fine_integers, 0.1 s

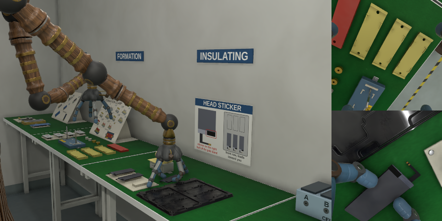R 744 -148 2, -1 0 -100, -49 87 0, 41, tips 0 -32 162, 138 0 164, 0 29 162, -138 0 164. L 478 471 222, 0 0 -100, 0 -100 0, 195, tips 0 110 179, 110 0 179, 0 -110 179, -110 0 179. Camera 168 -1693 591, 34 93 -15, 94 -34 0
74365,-14848,189,7862,-30300,29,4137,0,-3227,16249,13787,-14,16389,5,2871,16171,-13798,12,16425,47833,47058,22165,31412,-8,-33,19540,0,10977,17883,10977,3,17882,3,-10976,17884,-10981,3,17880

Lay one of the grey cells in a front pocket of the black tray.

74264,-14880,431,7722,-30321,40,2672,0,-2924,16048,12987,-14,16889,6,2373,15972,-13128,13,16913,47862,47072,22142,31422,-14,-28,19540,0,10977,17883,10977,3,17882,3,-10976,17884,-10981,4,17880
